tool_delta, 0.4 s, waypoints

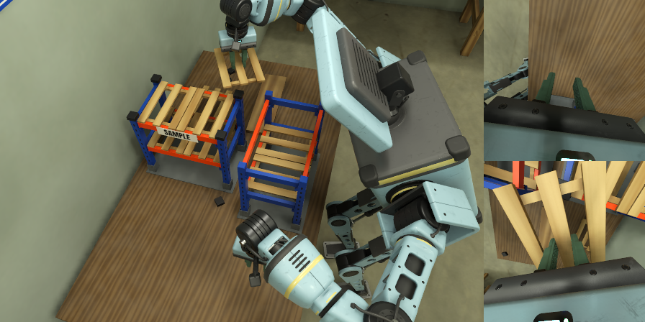R -47 833 978, -2 100 -1, -98 -2 -20, 25. L 0 966 345, 0 100 -1, -95 0 31, 35. Base. Camera 1198, -4 82 57, 100 4 0

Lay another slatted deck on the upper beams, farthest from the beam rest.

R610468485500501450475 L500500500 B500500500
